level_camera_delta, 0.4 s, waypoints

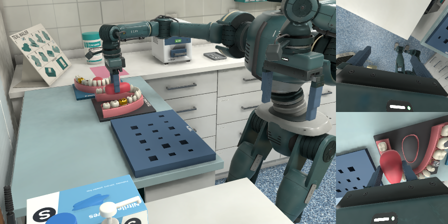R -220 412 1222, 1 100 0, -34 0 94, 52. L 252 279 665, 0 100 0, -52 0 85, 110. Base. Camera 530, -1 40 92, 100 3 0

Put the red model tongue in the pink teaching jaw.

R466507565500500500490 L500500500
